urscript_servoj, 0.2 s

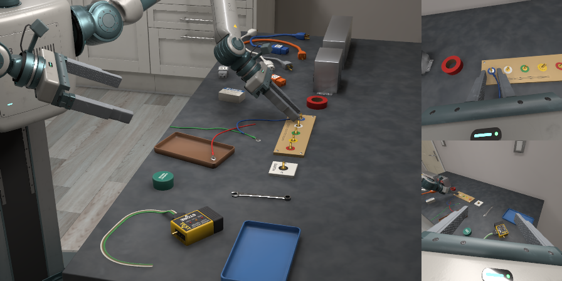R joints 64 32 -28 125 -98 78 21, 559 -28 314, 35 83 -44, 88 -44 -14, 128. L joints 21 110 -57 134 20 -54 -70, 426 644 26, 57 44 -70, 61 -79 0, 30. Torso joints 586. Camera 1641 -739 855, -67 59 -45, 67 75 -2
servoj([1.1226, 0.5503, -0.4944, 2.1886, -1.7112, 1.3669, 0.3640]) # right
rq_move(0) # right
servoj([0.3584, 1.9168, -0.9951, 2.3410, 0.3497, -0.9348, -1.2173]) # left
rq_move(196) # left
set_torso([0.586])

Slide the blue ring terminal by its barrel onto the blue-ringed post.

servoj([1.1218, 0.5471, -0.5003, 2.2009, -1.7275, 1.3683, 0.3836]) # right
rq_move(8) # right
servoj([0.3602, 1.9346, -0.9852, 2.3492, 0.3684, -0.9305, -1.2234]) # left
